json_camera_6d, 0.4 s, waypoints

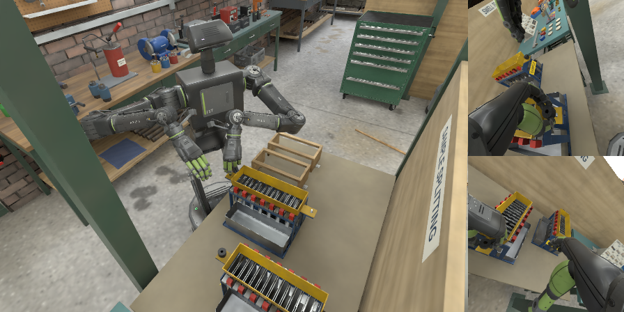R -143 43 991, 5 74 67, 72 43 -54, 96, tips 15 -22 117, 21 116 118, 4 117 119, -12 117 115, -28 114 95. L -18 54 1134, 5 74 67, 15 -66 73, 21, tips 15 -26 124, 24 -62 125, 6 -63 125, -10 -43 56, -22 -42 51. Base. Camera 1024, -5 -74 -67
{"right": {"position": [-0.143, 0.043, 0.991], "rotation": [0.687, -0.508, 0.520, 0.725, 0.433, -0.536], "gripper": 0.096, "thumb": [0.015, -0.022, 0.117], "index": [0.021, 0.116, 0.118], "middle": [0.004, 0.117, 0.119], "ring": [-0.012, 0.117, 0.115], "little": [-0.028, 0.114, 0.095]}, "left": {"position": [-0.018, 0.054, 1.134], "rotation": [-0.988, -0.064, 0.142, 0.149, -0.664, 0.732], "gripper": 0.021, "thumb": [0.015, -0.026, 0.124], "index": [0.024, -0.062, 0.125], "middle": [0.006, -0.063, 0.125], "ring": [-0.010, -0.043, 0.056], "little": [-0.022, -0.042, 0.051]}, "base": [0.000, 0.000, 0.000]}

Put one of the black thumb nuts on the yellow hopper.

{"right": {"position": [-0.143, 0.043, 0.991], "rotation": [0.687, -0.507, 0.521, 0.725, 0.434, -0.535], "gripper": 0.096, "thumb": [0.016, -0.023, 0.117], "index": [0.021, 0.116, 0.118], "middle": [0.004, 0.117, 0.119], "ring": [-0.012, 0.117, 0.115], "little": [-0.028, 0.114, 0.095]}, "left": {"position": [-0.018, 0.060, 1.141], "rotation": [-0.988, -0.064, 0.142, 0.149, -0.664, 0.733], "gripper": 0.006, "thumb": [0.017, -0.038, 0.121], "index": [0.023, -0.055, 0.123], "middle": [0.006, -0.058, 0.123], "ring": [-0.010, -0.043, 0.056], "little": [-0.021, -0.041, 0.051]}, "base": [0.000, 0.000, 0.000]}
